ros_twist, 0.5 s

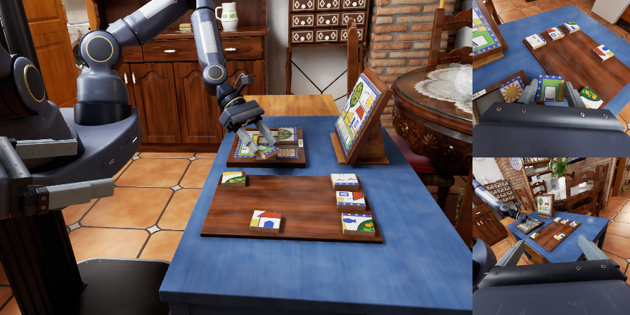R 323 -416 242, 64 74 -23, 73 -67 -14, 110. L 523 52 77, 60 -48 -64, -63 -78 0, 55. Base. Camera 577 -806 435, -13 90 -41, 99 12 -5

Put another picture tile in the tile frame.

right_twist: {linear: {x: 0.000, y: 0.000, z: 0.000}, angular: {x: 0.00, y: 0.00, z: 0.00}}
right_gripper: {position: 0.110}
left_twist: {linear: {x: -0.020, y: 0.081, z: 0.001}, angular: {x: 0.00, y: -0.01, z: 0.71}}
left_gripper: {position: 0.046}
cmd_vel: {linear: {x: 0.000, y: 0.000}, angular: {z: 0.000}}
